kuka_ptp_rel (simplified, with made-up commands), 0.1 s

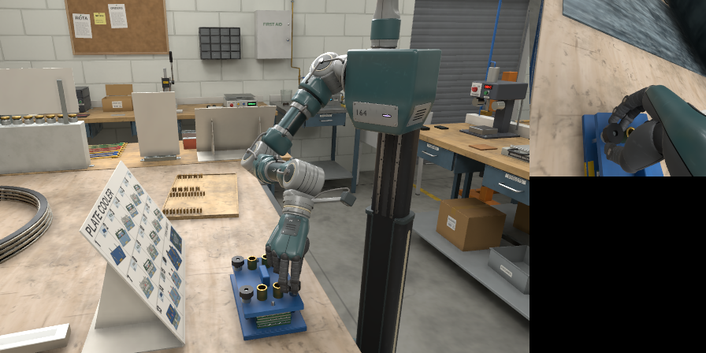R joints 41 15 -63 97 19 -73 41, 527 98 85, 1 -1 -100, 91 41 1, 22, tips 14 28 124, 24 66 125, 6 65 125, -10 43 56, -22 42 51. Torso joints 873. Base. Camera 1043 529 545, -67 -67 -32, -70 71 0

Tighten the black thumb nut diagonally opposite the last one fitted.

PTP_REL {A1 0.82, A2 1.13, A3 -0.32, A4 -0.13, A5 3.36, A6 2.66, A7 -4.18}
GRIP(24.0)
SET_thumb({thumb_x 0.0, thumb_y -1.4, thumb_z 0.1})
SET_middle({middle_x -0.3, middle_y 1.0, middle_z 0.3})
